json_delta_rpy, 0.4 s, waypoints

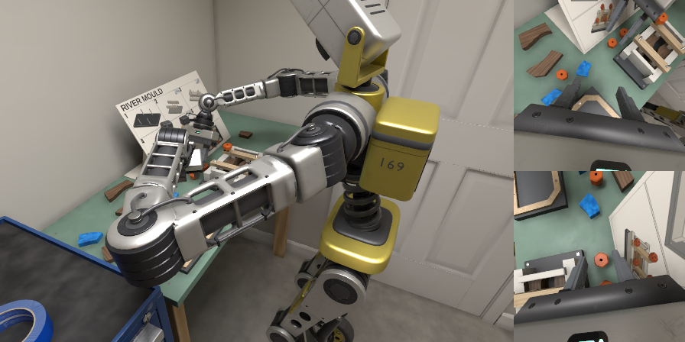R 520 -1 57, -5 54 -84, 100 8 -1, 45. L 427 157 135, 38 -45 -81, -77 -64 0, 65. Base. Camera -71 671 614, 39 -74 -55, -88 -48 2

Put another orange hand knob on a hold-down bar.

{"right": {"position": {"x": -0.1, "y": -0.4, "z": -11.6}, "rotation": {"roll": 0.1, "pitch": -0.2, "yaw": 0.2}}, "left": {"position": {"x": -0.2, "y": -0.4, "z": 0.0}}}
